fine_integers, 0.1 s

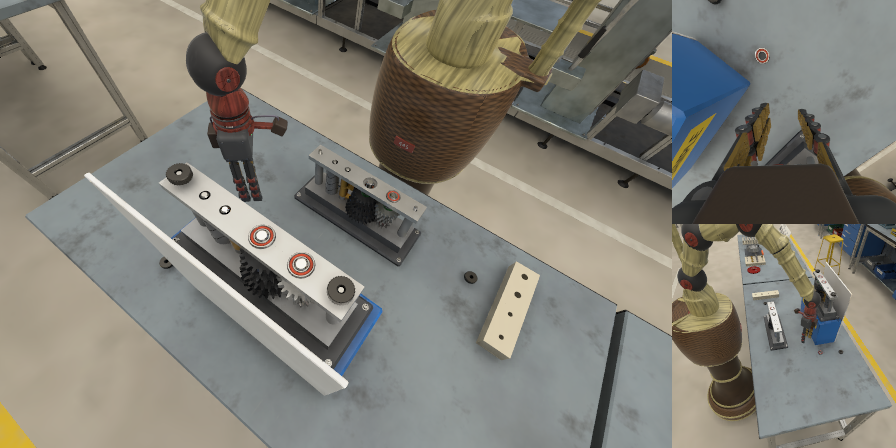R 582 -203 129, -1 1 -100, -74 -67 0, 46. Base. Camera 839 164 675, -46 -24 -86, -58 81 8
58197,-20303,12881,-28657,12710,159,4592,0,0,0

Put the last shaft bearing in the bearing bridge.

62075,-23410,11075,-29393,11089,29,4593,17,18,1
